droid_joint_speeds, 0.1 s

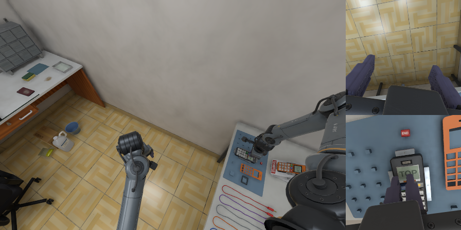R joints 36 87 -113 89 -16 -10 -109, 111 -635 847, -4 -15 -99, -35 93 -13, 12. L joints 28 -13 -46 84 28 -115 21, 456 -81 1074, 0 0 -100, 0 -100 0, 94. Torso joints 608. Base. Camera 213 -49 1731, 43 -39 -82, -68 -74 0

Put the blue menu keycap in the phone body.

[0.00, -0.14, 0.02, 0.07, -0.07, -0.36, 0.07, 0.91, 0.00, 0.01, 0.00, 0.01, 0.00, 0.00, 0.00, 0.00, 0.000, 0.000, 0.000, 0.00]
